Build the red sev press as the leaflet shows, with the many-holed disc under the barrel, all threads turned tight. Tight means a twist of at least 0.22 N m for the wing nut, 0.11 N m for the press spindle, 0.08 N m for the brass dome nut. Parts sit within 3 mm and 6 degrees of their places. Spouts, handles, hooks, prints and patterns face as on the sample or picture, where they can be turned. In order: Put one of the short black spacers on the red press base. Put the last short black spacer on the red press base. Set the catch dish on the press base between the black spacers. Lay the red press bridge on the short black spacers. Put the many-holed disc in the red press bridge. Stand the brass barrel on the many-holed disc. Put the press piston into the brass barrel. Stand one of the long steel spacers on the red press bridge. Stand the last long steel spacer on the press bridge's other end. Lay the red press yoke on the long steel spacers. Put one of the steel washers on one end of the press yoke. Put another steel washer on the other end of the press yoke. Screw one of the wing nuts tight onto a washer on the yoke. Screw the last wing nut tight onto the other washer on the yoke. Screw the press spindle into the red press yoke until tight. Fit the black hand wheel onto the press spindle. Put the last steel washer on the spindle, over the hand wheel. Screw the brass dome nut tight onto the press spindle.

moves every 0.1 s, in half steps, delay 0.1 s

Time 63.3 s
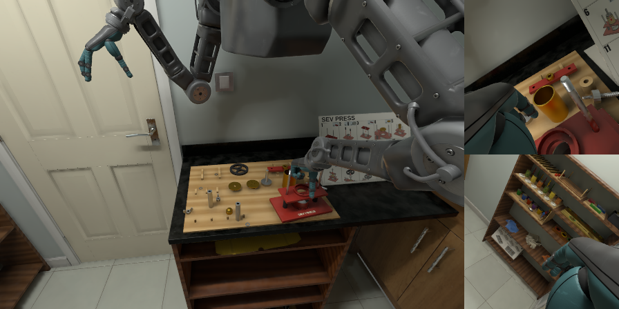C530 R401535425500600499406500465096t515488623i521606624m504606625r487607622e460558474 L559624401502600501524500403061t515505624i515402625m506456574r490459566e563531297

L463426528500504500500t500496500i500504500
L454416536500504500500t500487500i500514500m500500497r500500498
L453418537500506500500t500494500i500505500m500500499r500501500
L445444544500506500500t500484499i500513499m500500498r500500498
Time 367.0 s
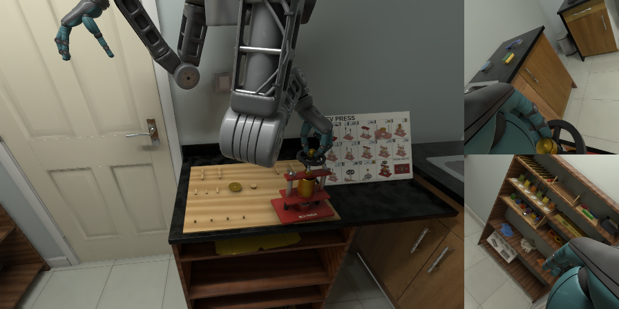C530 R391520425500600500406500466096t515488623i521606624m504606625r487607622e450543473 L560590396500600500437500578018t516470624i524437626m506437624r490457555e505546343

L500500503499528501500
hold
Lt499484495
hold
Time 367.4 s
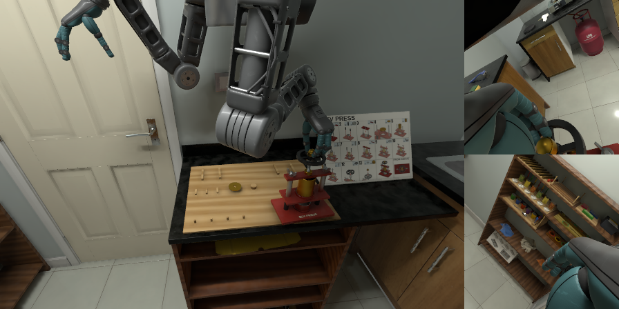C530 R391520425500600499406500466096t515488623i521606624m504606625r487607622e450543473 L560590397500600499453501588018t516470624i524437626m506437624r490457555e505546347

L501500501
L501500501500498500500t500492498i500504499m500503499
L501500501500492500500t501500500i500501500m500501500
L501500501500468500500t500502500i500498500m500498500
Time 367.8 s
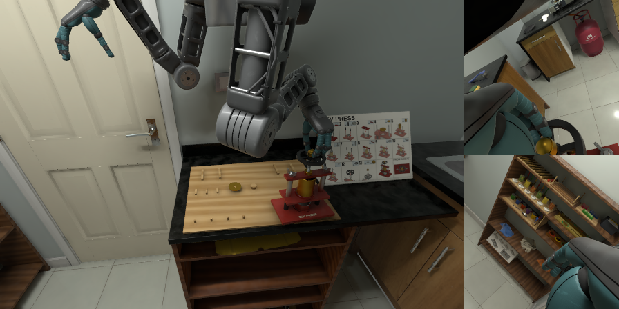C530 R391520425500600499406500466096t515488623i521606624m504606625r487607622e450543473 L560590397500600499452501588019t515470624i524437626m506436625r490457555e505546347

L501500501501432501500t500504500i499496500m500496500
L500500500500402500500t500505500i499493499m500494500r500501503
L499500499499386501500i499494499m500496500r500501505
L499500499499380501500i500497499r500501505
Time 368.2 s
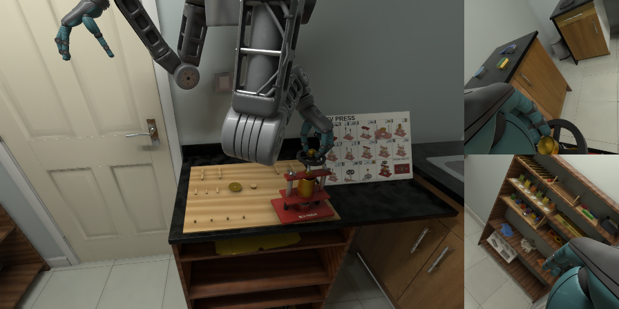C530 R391520425500600499406500466096t515488623i521606624m504606625r487607622e450543473 L560590397500600499415501553029t515475624i523431625m506431625r490458557e510544329

L500500500500378500500i501500500r500501506e575450368
L500500500501378501500r500501505
L501500499501380501500r500501504
L500500500501380501500i500501500
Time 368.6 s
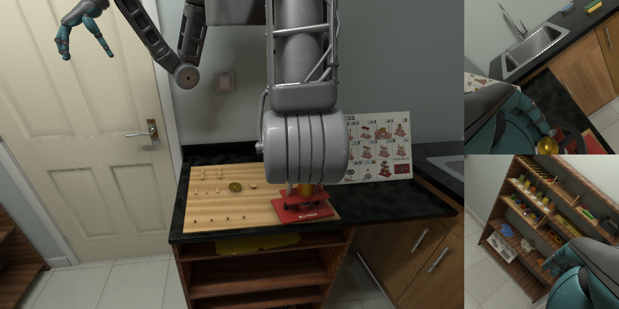C530 R391520425500600499406500466096t515488623i521606624m504606625r487607622e450543473 L560590397500600498404500471031t515476624i524429625m506430625r490459564e527532304

L500500500501378501500
L503500500501384501500
L504498499501394501500
L503498500501402501500
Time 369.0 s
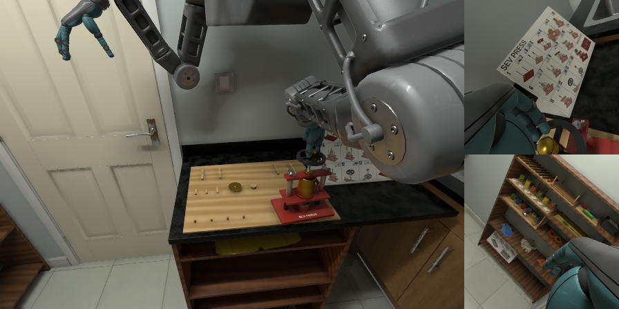C530 R391520425500600499406500466096t515488623i521606624m504606625r487607622e450543473 L560590398501600499457500410031t515476624i524430625m506430625r490460566e547513291

L503500500501412501500
L504500502501420501500
L503500503500422503500
L504500502499424501500
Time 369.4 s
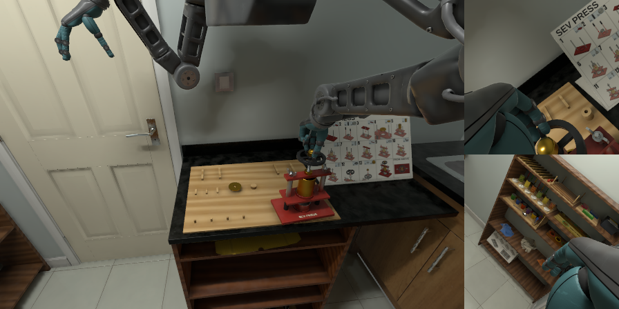C530 R391520425500600499406500466096t515488623i521606624m504606625r487607622e450543473 L561589398502600501516500401031t515476624i524430625m506430625r490460566e562502292

L504500502499424501500
L501500501501424501500e539492532
L500498503501412501500
L499500501499394501500
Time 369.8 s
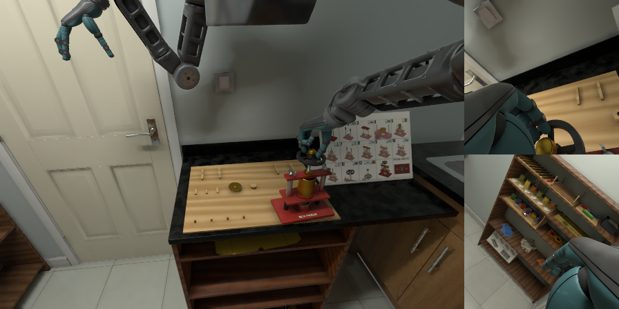C530 R391520425500600499406500466096t515488623i521606624m504606625r487607622e450543473 L561590398502600501563500423031t515476624i524430625m506430625r490460566e571499299

L501498504499382501500e545526577
L501498504500378500500e539534586
L500500503500376500500e531540591
L503500503500376500500e530536599
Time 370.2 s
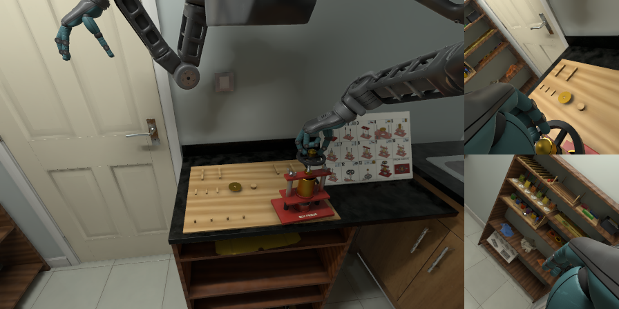C530 R391520425500600499406500466096t515488623i521606624m504606625r487607622e450543473 L561589399501600502600499492031t515476624i524430625m506430625r490460566e580504315

L500500503497378500500e522536599
L501500501497378497500
L500500503499378499500
L504500502499378499500
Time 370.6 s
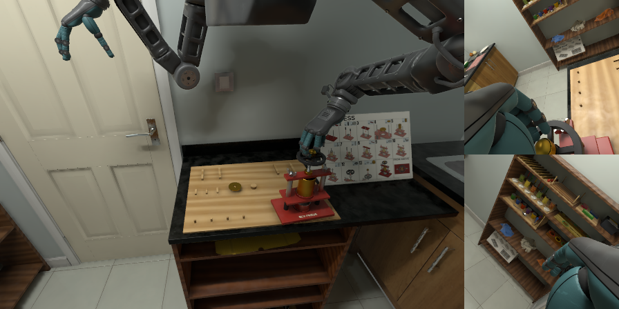C530 R391520425500600499406500466096t515488623i521606624m504606625r487607622e450543473 L560589399500600503571498570031t515476624i524430625m506430625r490460566e585508334

L501500501497382497500t500496500i500504500m500504500e518490583
L500500500499388499500
L500500500499414499500i500504500m500504500
L503500500499450499500t500497500i500504500m500499500
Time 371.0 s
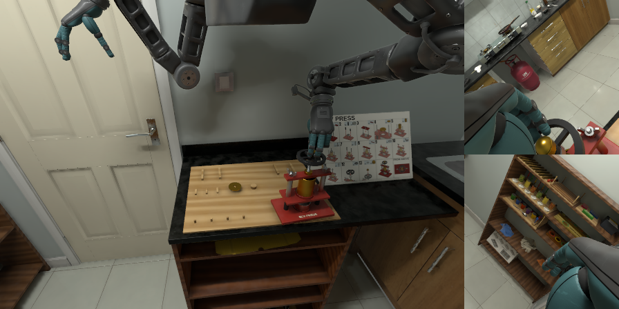C530 R391520425500600499406500466096t515488623i521606624m504606625r487607622e450543474 L559590399499600502498498600024t515473624i524434625m506433625r490460566e588505348

L500500500500496500500t500497500i500504500
L500500500500534500500t500497500i499499500
L500500500500570500500t500497501
L500500500500600500500t500497499i499503499m500502499
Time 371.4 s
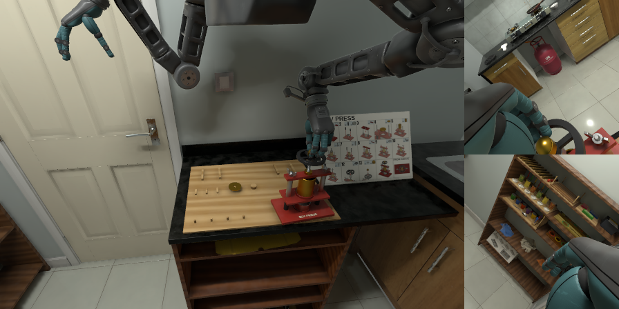C530 R391520425500600499406500466096t515488623i521606624m504606625r487607622e450543474 L560590399499600501501499600022t515471624i524434625m506432625r490460566e588506346

L500500500500620500500t500493498i499507499m500504499r500500497e476522417
L501500499500626500500t500490497i499508499m500506499
L501500499500626500500t500488496i499507498r500500497
L501500499501626499500t500487496m500505498r500500497
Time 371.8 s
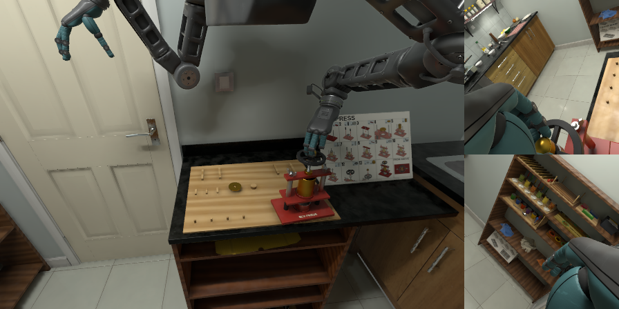C530 R391520425500600500406500466096t515488623i521606624m504606625r487607622e450543474 L560589399500600501574499567019t516469624i523437625m506434625r490460563e583509328

L499500499501626499500t500485495i499507498m500506498
L499500499503626500500r500500497
L499500499501626501500m500505498r500499497
L497500500501626501500e440482403
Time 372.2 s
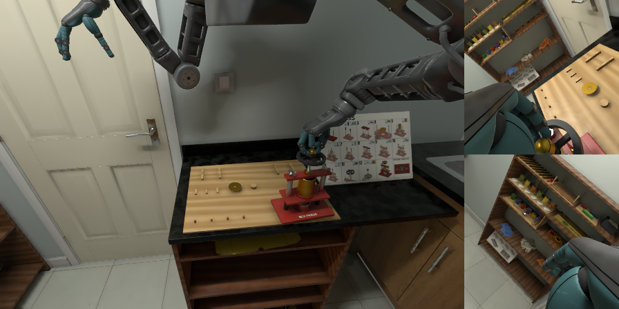C530 R391520425500600500406500466096t515488623i521606624m504606625r487607622e450543474 L561589399501600501599499485018t516469624i523438625m506435625r490460559e573507308

L497500500501618499500
L494500500501606499500i500505498r500499498
L496500501503596500500
L494500503503588500500
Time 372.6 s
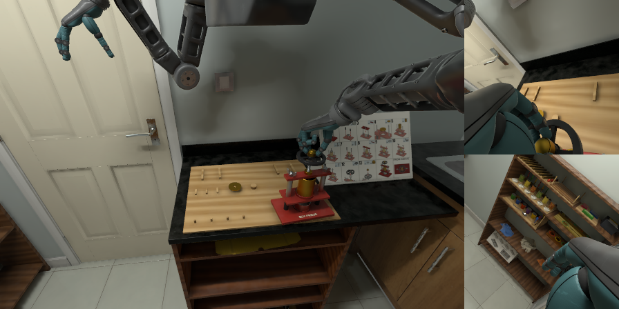C530 R391520425500600500406500466096t515488623i521606624m504606625r487607622e450543473 L562590398502600500559499419018t516469624i524438625m506435624r490458557e563504294

L494498503503582500500e448514472
L493498504501578499500
L494500505501582499500r499499500
L495498507501586499500
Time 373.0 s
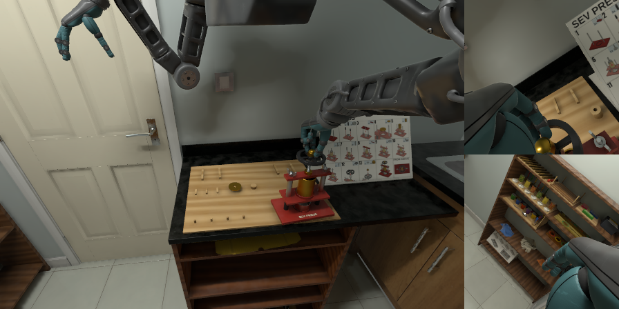C530 R391520424500600499406500466096t515488623i521606624m504606625r487607622e450543473 L562590397501600499506499400018t516469624i524438625m506435624r490458556e552508290

L495498507503590497500e399570505
L497498508503602497500e375588526
L497498508503616497500
L498498507501626499500t498485495e373598580
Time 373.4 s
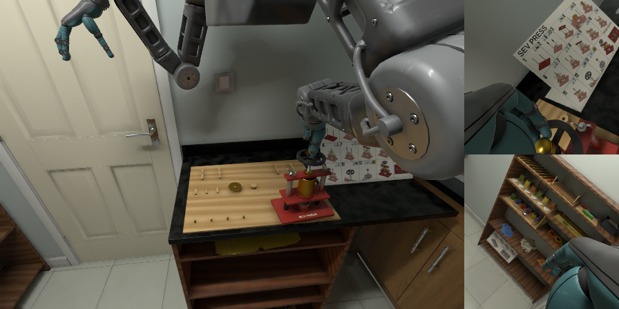C530 R391520424500600499406500466096t515488623i521606624m504606625r487607622e450543473 L561590397500600499444499417018t517470624i524438625m506436624r489457556e530524294

L500498506500628497500e391590603
L501498507500628497500
L501498507500628497500
L503498506500628497500e421554646
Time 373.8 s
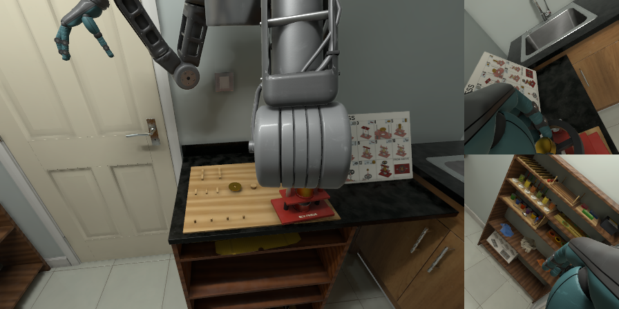C530 R391520424500600500406500466096t515488623i521606624m504606625r487607622e450543473 L560591396499600499400499491018t517470624i524438625m506436624r489457556e509539317

L501498504499626499500e480540631
L501498504499622499500e512530615
L503498503499614499500
L503498503499582499500
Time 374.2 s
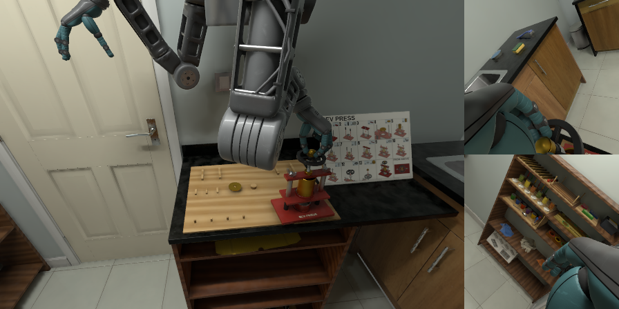C530 R391520425500600500406500466096t515488623i521606624m504606625r487607622e450543473 L559591396499600500428500570018t516469624i524437625m506435624r489457556e506546341

L503498503499546499500
L504498502499520499500
hold
hold
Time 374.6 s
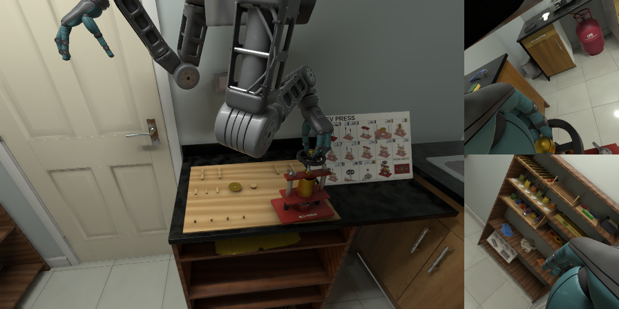C530 R391520425500600500406500466096t515488623i521606624m504606625r487607622e450543473 L559591397499600499453501588018t516469623i524437625m506435624r489457556e504546348

L503498500500494500500t498489497i499505499m500504499
L504498502500482500500t499496499i499502500m500502500
L504498502500452500500t500501500i500499500m500499500
L504498502500420500500t500503500i500497500m500497500e530494417
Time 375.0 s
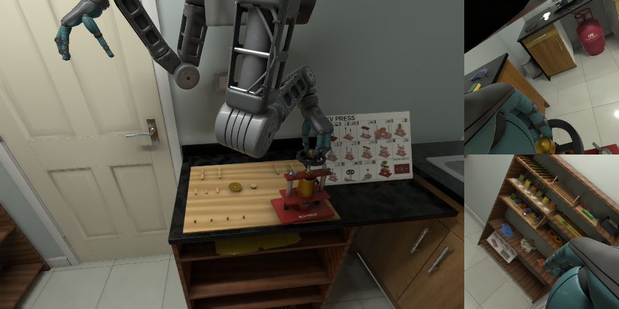C530 R391520425500600499406500466096t515488623i521606624m504606625r487607622e450543473 L559591397499600499446500584019t516470624i524437625m506434625r489457556e505546344

L503498500500398500500t500503500i500497500m500496500
L503500500500388500500m500498500
L500500500500386500500m500501500
L500498500500386500500
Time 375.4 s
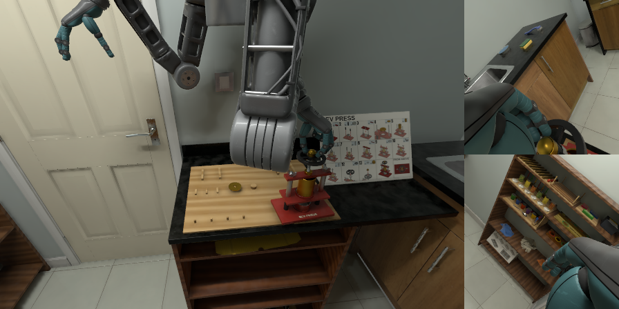C530 R391520425500600499406500466096t515488623i521606624m504606625r487607622e450543473 L560591397500600498404500529026t516473624i524433625m506431625r489457556e514541321

L499498501501386501500m500501500
L501498501501384501500
L501498501501384501500
L500498500501386501500t500501500i500498500m500499500r500501503
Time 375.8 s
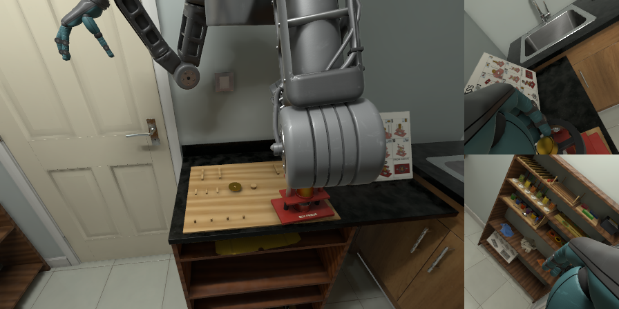C530 R391520425500600499406500466096t515488623i521606624m504606625r487607622e450543473 L560590397501600499413500451026t516473624i524433625m506432624r489457556e531528299

L499500501501386501500t500501500
L500500500501388501500
L503498500501398501500t500501500i500499500m500499500r501501504
L503498500501410501500t500502501m500499501r501501505
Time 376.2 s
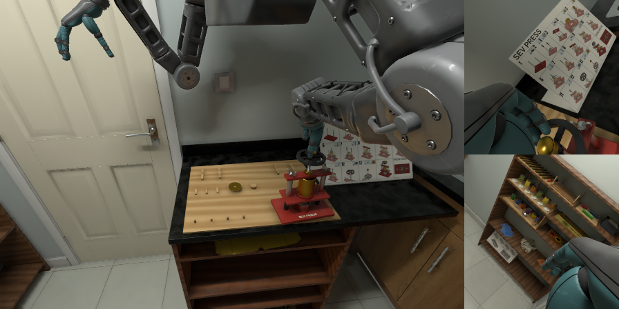C530 R391520425500600499406500466096t515488623i521606624m504606625r487607622e450543473 L560590398501600499472499404028t516474624i524431625m506431624r489458559e551510291

L503498503501418501500i499499500r500501505
L503500503501420501500t499501500r500501503
L503498503501422501500m500499500r500501502
L501500501501420501500t500494500i500505500m500505500
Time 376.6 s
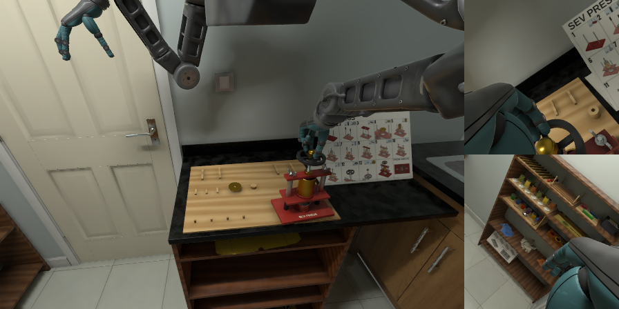C530 R391520425500600499406500466096t515488623i521606624m504606625r487607622e450543473 L561590398502600500528500404031t515476624i524430625m506430625r490460565e565500294

L500500503500414500500t500495500r500500501
L498498504501414501500t500495500i500505500m500505500
L498498504500440503500t500499500
L499498501t501492498i500503499m500503498r500500499
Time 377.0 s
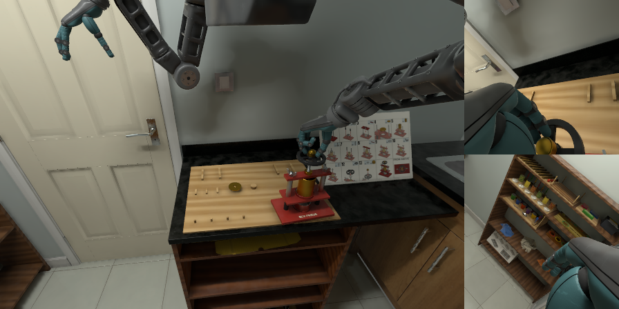C530 R391520425500600499406500466096t515488623i521606624m504606625r487607622e450543473 L561590398502600502575500434022t515473625i524436625m506435626r490460566e574498301

L500500500500514500500t502483495i499506498m499507497r500500497
L499500501500546500500t503475492i499510497m499510496
L499500501500564500500t502477492r500500497e466504466
L497500503500572500500t501477492i498510497m500510496r500500497
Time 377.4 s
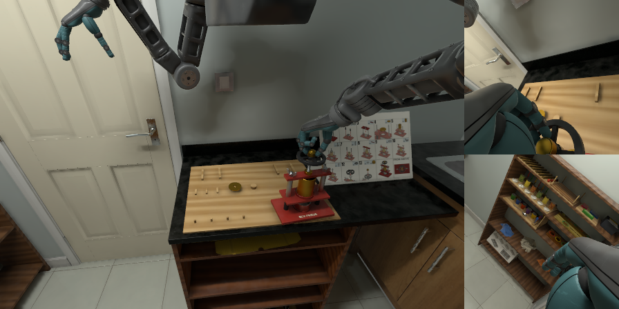C530 R391520425500600499406500466096t515488623i521606624m504606625r487607622e450543473 L561590398501600501565500424018t516470624i524438625m506437624r490460563e570498298

L497500503501574499500e455516468
L498498504501574499500r500500497
L497500503501574499500
L500500503501576499500r500499497
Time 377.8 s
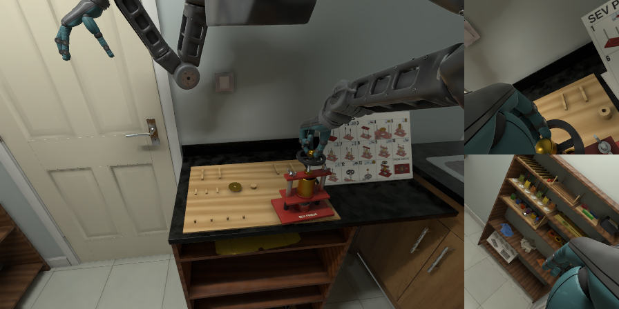C530 R391520424500600499406500466096t515488623i521606624m504606625r487607622e450543473 L561590398501600500520500402017t515470624i523438625m506438624r490460560e561502292

L498500504501580499500e426556489
L498500504501590499500
L498500504501602499500r500499499
L498498504501614499500
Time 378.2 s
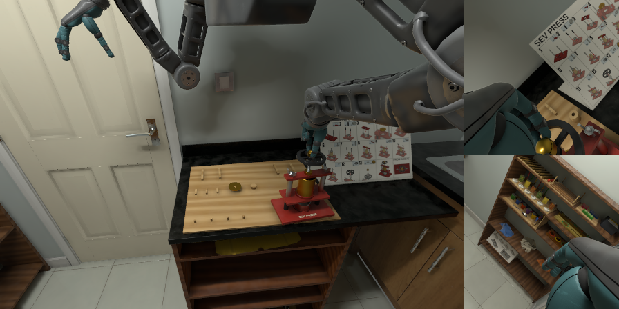C530 R391520424500600500406500466096t515488623i521606624m504606625r487607622e450543474 L561590397501600499464500407017t516470624i523438625m506438624r490459557e546515292

L500498503501622499500
L501500504501626499500t500476492i499510497m500509497r500499499
L501500504501628499500
L501498504500628497500
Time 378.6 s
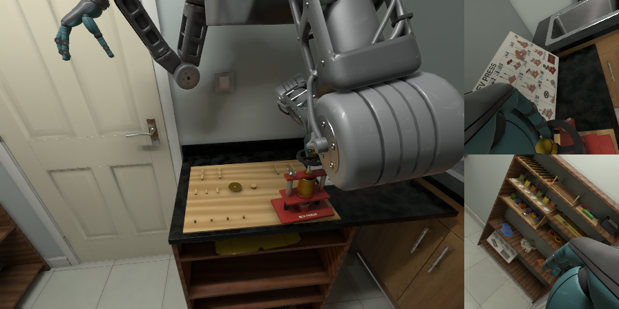C530 R391520424500600500406500466096t515488623i521606624m504606625r487607622e450543474 L560590397500600500407500464017t516470624i523438625m506438625r490457556e525534307

L500498503499628499500
L501500504499628499500
L503500503499626499500
L501500501499614499500t499477492
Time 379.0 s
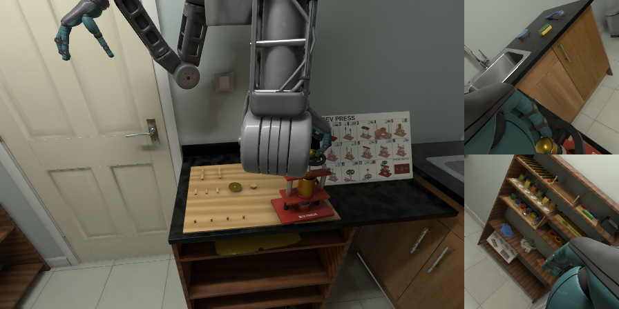C530 R391520425500600500406500466096t515488623i521606624m504606625r487607622e450543474 L560591397499600499413500550017t516470624i524437625m506437625r490457556e509545334

L501500501499594499500
L500500500500558500500
L500500500500526500500
L500500500t496478492i498512496
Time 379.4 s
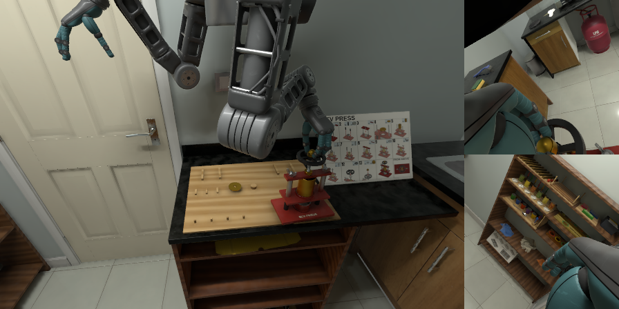C530 R391520425500600500406500466096t515488623i521606624m504606625r487607622e450543474 L560591397499600500451500587017t517469624i524437625m506437625r490457556e505546347

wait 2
Lt497488496i499507498m500505498
Lt500499500i500501500m500501500
Lt500502500i500498500m500498500
Lt500504500i500496500m500496500
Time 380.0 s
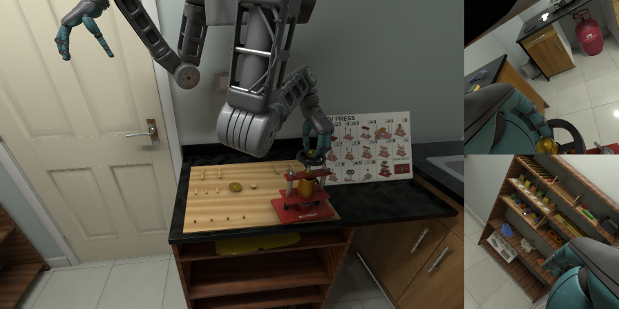C530 R391520425500600499406500466096t515488623i521606624m504606625r487607622e450543474 L560591397499600499452500588020t518471625i524435626m506436625r490457556e505546347

Lt499506500i500494500m500493500r500501502
Lt498505500i500494500m500493500r500501505
Li500497500m500496500r500503506
Lt498501500m500499500r500502506
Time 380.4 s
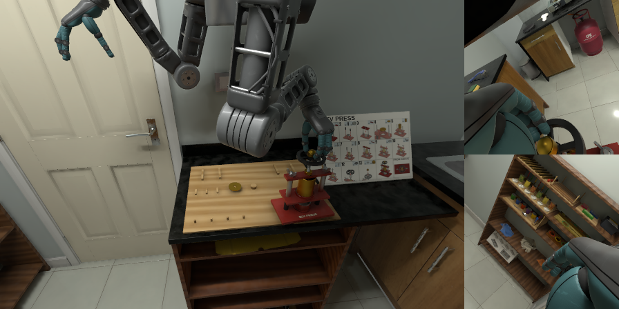C530 R391520425500600499406500466096t515488623i521606624m504606625r487607622e450543474 L560591397499600499453500588033t516477625i524429626m506429625r490459560e505546347

Lt499500500i500501500r500501505
hold
hold
L500500500500494500500m500501500r500500501
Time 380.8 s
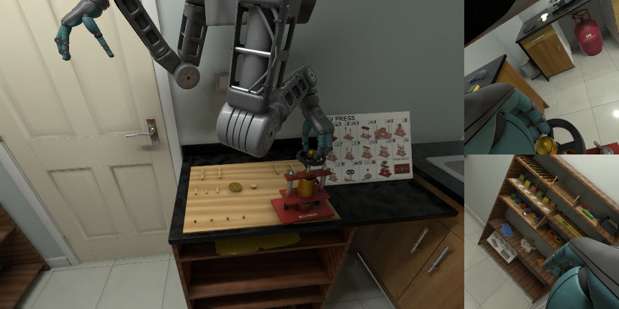C530 R391520425500600499406500466096t515488623i521606624m504606625r487607622e450543474 L560591397499600499453500588032t515477625i523430626m506429625r490460565e505546347

L500500500500484500500
L500500500500452500500
L500500500500418500500t500495500i500505500m500505500e531496415
L500500497499398501500
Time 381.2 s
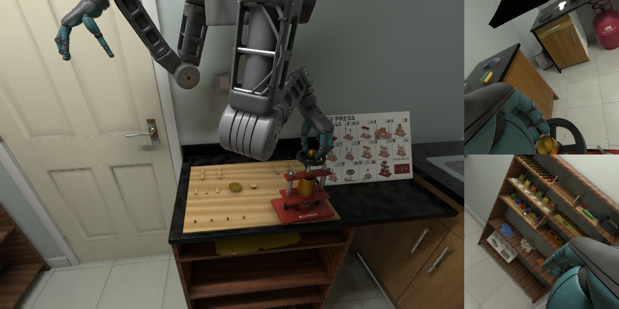C530 R391520425500600499406500466096t515488623i521606624m504606625r487607622e450543473 L560591397499600499428500569030t515476625i524431626m506431625r490460566e508545338

L500500497500402500500t500495500i500506500m500505500
L499498501500432500500t499495500i500505500m500505500
L499500499500468500500t500497499i500501499m500501499
L501500501500512500500t501488497i499505498m500504498r500499498
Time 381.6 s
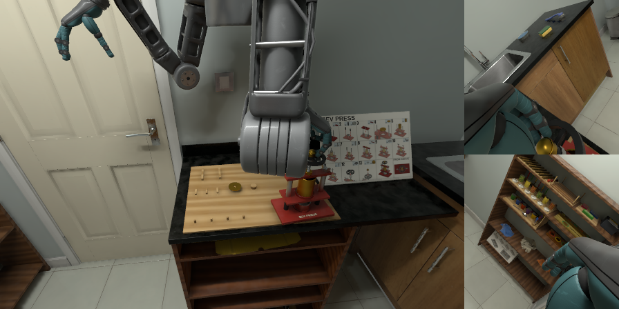C530 R391520425500600499406500466096t515488623i521606624m504606625r487607622e450543473 L560591397500600498404500526020t515472625i524436626m506436625r490460566e514542323

L500500500503548500500t502479493i498509497m500508496r500500497
L501500501501584499500t503476491i499511497m500510496r500500497
L501500501500604500500t501476491i499513496m500511496r500500497
L500500500499594501500r500500497
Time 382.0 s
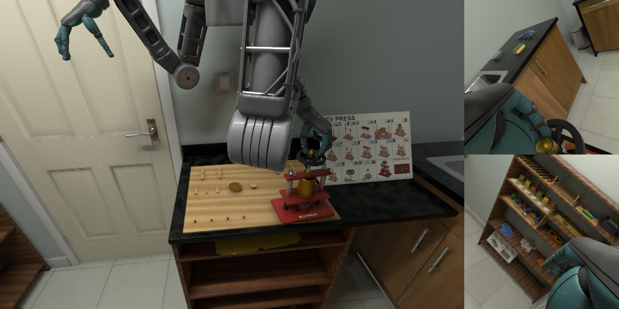C530 R391520425500600500406500466096t515488623i521606624m504606625r487607622e450543473 L560591397500600499428500569017t521469624i524436625m506438624r490460562e507546338

L499500499500568500500t495477491i498514495r500500497
L500500500499536499500t493478492r500499497
hold
Lt490479492i497512496r500499497
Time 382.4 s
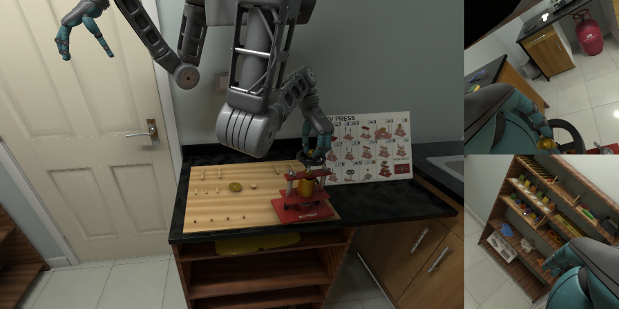C530 R391520425500600500406500466096t515488623i521606624m504606625r487607622e450543473 L560591396500600499453501588015t523468624i524438625m506438625r490459558e505546347

hold
Lt493484495i498509498m500508497
Lt497495499i500503499m500503499r500500501
Lt500501500i501499500m500499500r500500502
Lt500503500i501497500m500497500
L500500500t499505500i500496500m500495500
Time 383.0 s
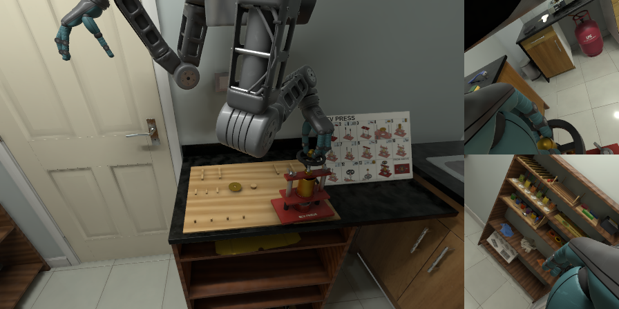C530 R391520425500600499406500466096t515488623i521606624m504606625r487607622e450543473 L560591397499600499453501588018t524469624i524436625m505437625r490458558e505546347

Lt495507500i500494500m501493500r500501504
Lt493506500r500501505
Lt494503500i500498500m501497500r500501505
Lt496501500r500500504
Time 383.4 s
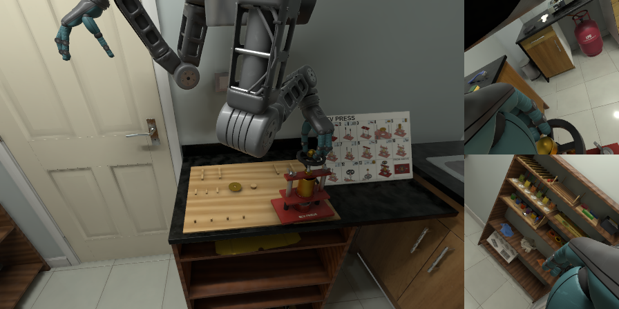C530 R391520425500600499406500466096t515488623i521606624m504606625r487607622e450543473 L560591397499600499453501588032t518476624i524430625m506429625r490459562e505546347

hold
hold
L499490496500500503500
L497476494t499507500i499493500m500494500e490498507
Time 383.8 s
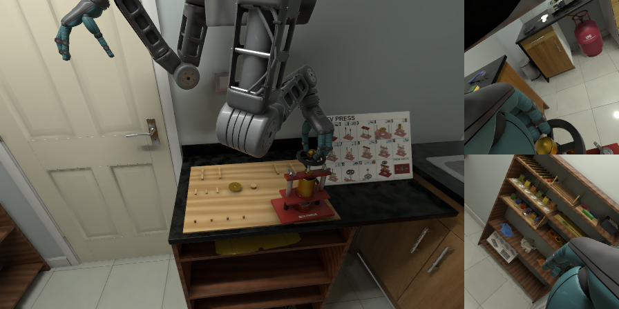C530 R391520425500600499406500466096t515488623i521606624m504606625r487607622e450543473 L559591396499600499453501588032t516477624i524430625m507429625r490459565e505546347

L490456501t499509500i499491500m500491500e463492525
L477444510e441486542
L454444517e427480541
L434456519e425476530
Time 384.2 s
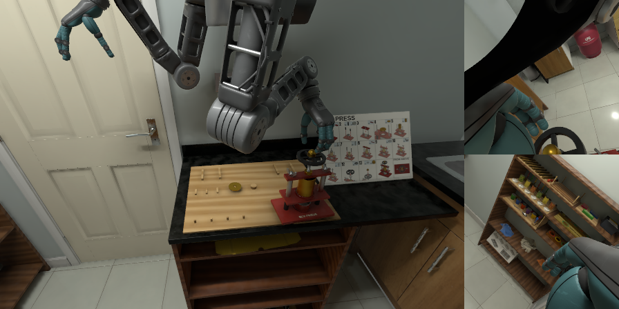C530 R391520425500600500406500466096t515488623i521606624m504606625r487607622e450543473 L556582397498600499453500588049t515485624i523421625m507421625r490459565e495544354

L421466520499500499500e427472517
L421472520e433472509
L438480515e450478504
L460486509500500500500e469486501
